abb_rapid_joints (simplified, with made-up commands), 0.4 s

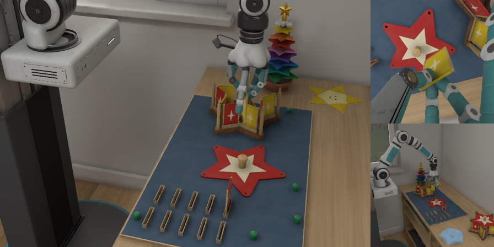R joints -5 29 104 -1 47 -11, 586 43 981, 0 -1 -100, 96 28 -1, 3, tips 0 -8 147, 102 -33 138, 6 8 148, -7 8 148, -101 -33 138. Torso joints 725. Base. Camera 691 -1012 1561, -21 81 -54, 97 25 0
MoveAbsJ [-4.9,29.1,104.1,-0.7,47.0,-10.8], v10, fine, tool0;
g_MoveTo 3.2;
Set_thumb [0.0,-8.1,147.4];
Set_index [101.9,-33.4,138.4];
Set_middle [6.3,7.8,148.4];
Set_ring [-6.5,8.4,147.5];
Set_little [-101.3,-33.0,137.9];
Set_torso [724.7];
Set_base [0.0,0.0,0.0];

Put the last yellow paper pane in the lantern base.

MoveAbsJ [-15.3,31.4,100.4,0.2,48.2,-5.1], v300, fine, tool0;
g_MoveTo 0.0;
Set_thumb [0.0,-3.9,145.1];
Set_index [106.9,-34.2,134.1];
Set_middle [1.5,2.3,145.2];
Set_ring [-2.6,4.3,144.7];
Set_little [-101.4,-33.1,137.8];
